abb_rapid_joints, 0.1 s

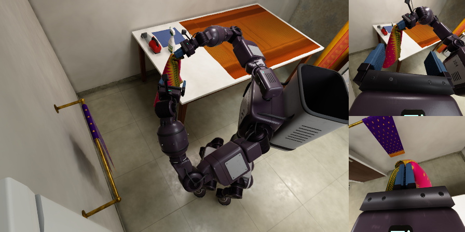R joints 76 74 -50 116 75 -45 -146, 604 -164 1455, 71 55 -44, 61 -79 -2, 2. L joints 58 55 -10 103 -53 62 -25, 533 169 1549, 9 -99 -12, -99 -10 4, 94. Torso joints 382. Camera 383 812 2215, 11 -57 -81, -96 -28 7
T_ROB_R: MoveAbsJ [76.1,74.2,-50.1,116.0,75.4,-45.5,-146.3], vmax, fine, tool0;
T_ROB_R: g_MoveTo 1.9;
T_ROB_L: MoveAbsJ [57.8,55.4,-10.2,103.2,-53.3,62.2,-24.7], vmax, fine, tool0;
T_ROB_L: g_MoveTo 94.0;
Set_torso [381.6];

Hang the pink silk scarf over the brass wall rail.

T_ROB_R: MoveAbsJ [82.1,68.1,-50.0,111.7,78.4,-49.1,-148.8], vmax, fine, tool0;
T_ROB_R: g_MoveTo 2.2;
T_ROB_L: MoveAbsJ [58.6,52.5,-13.7,101.1,-57.6,59.5,-26.8], vmax, fine, tool0;
